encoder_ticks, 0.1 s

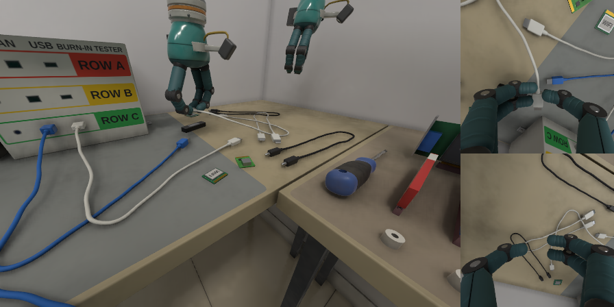R joints 111 48 -63 61 90 -97 -113, 646 -171 132, 2 7 -100, -87 50 2, 27, tips 0 -22 130, 12 22 131, -12 22 130. L joints 107 48 -71 97 86 -94 51, 516 79 60, 4 7 -100, -93 37 -2, 8, tips 0 15 129, 12 -8 130, -12 -13 131. Torso joints 389. Base. Head 0 29. Camera 187 0 141, 88 0 -48, 0 -100 0
3307,2599,1327,2742,3072,939,764,27,0,-22,130,12,22,131,-12,22,130,3265,2589,1243,3155,3029,979,2632,8,0,15,129,12,-8,130,-12,-13,131,389,0,0,2048,2049,2374

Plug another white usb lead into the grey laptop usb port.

3307,2598,1327,2742,3072,939,764,27,0,-22,130,12,22,131,-12,22,130,3266,2585,1243,3150,3028,979,2626,0,0,4,123,12,1,125,-12,-2,126,389,0,0,2049,2047,2373
